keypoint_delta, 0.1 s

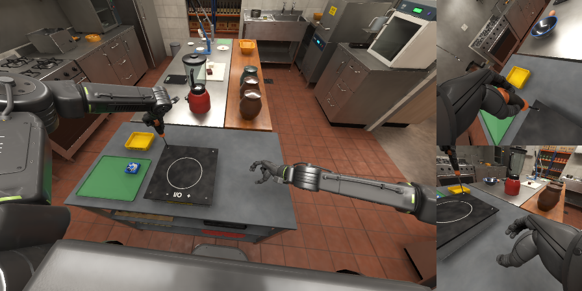R 151 547 276, -52 85 -7, -15 -1 99, 44, tips 12 11 104, 20 67 105, 5 68 105, -8 34 55, -18 33 50. L -272 467 483, 2 100 0, 87 -2 -49, 24, tips 13 -19 104, 19 -55 105, 5 -57 105, -9 -36 47, -18 -35 43. Base. Head 6 52. Camera 720, 0 78 62, 100 0 0

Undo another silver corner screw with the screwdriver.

R500500501501500495499500504t500500500i500500500m500500500r500500500l500500500 L502500500487502516506500483t500480494i499507498m500510497r500501500l500500500 B500500500
